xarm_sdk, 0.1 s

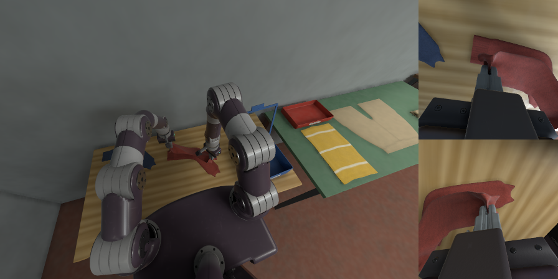R 378 -170 120, -2 0 -100, -90 -44 2, 4. L 543 57 119, -1 0 -100, -14 -99 0, 4. Base. Camera 18 -23 886, 53 -19 -83, -33 -94 0
right.set_servo_cartesian([378.4, -169.7, 120.0, 178.9, 0.5, -63.8])
right.set_gripper_position(36)
left.set_servo_cartesian([543.3, 56.7, 118.9, 179.8, 0.7, -7.8])
left.set_gripper_position(36)
base.move(0.0, 0.0, 0.0)

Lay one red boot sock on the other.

right.set_servo_cartesian([375.3, -170.4, 121.1, 179.1, 0.4, -63.9])
right.set_gripper_position(35)
left.set_servo_cartesian([540.5, 56.0, 120.7, 179.8, 0.4, -7.9])
left.set_gripper_position(35)
base.move(23.9, 3.0, -2.1)
